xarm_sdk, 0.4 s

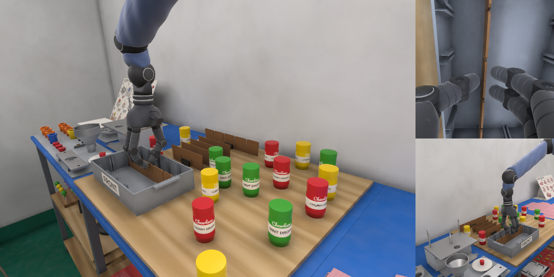R 581 96 82, -8 -1 -100, -98 -18 8, 13, tips 0 -19 176, 15 17 178, -15 17 178. Base. Camera 373 -635 388, 49 81 -32, 85 -53 -5
arm.set_servo_cartesian([581.4, 95.7, 81.7, 175.7, 0.4, -79.8])
arm.set_gripper_position(73)
arm.move_thumb(0.0, -18.7, 176.4)
arm.move_index(15.2, 16.8, 177.6)
arm.move_middle(-15.2, 16.9, 177.8)
base.move(0.0, 0.0, 0.0)

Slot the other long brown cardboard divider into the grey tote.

arm.set_servo_cartesian([635.0, 105.6, 121.2, 175.7, 0.4, -79.8])
arm.set_gripper_position(72)
arm.move_thumb(0.0, -18.9, 176.4)
arm.move_index(15.2, 16.2, 177.7)
arm.move_middle(-15.2, 16.2, 177.8)
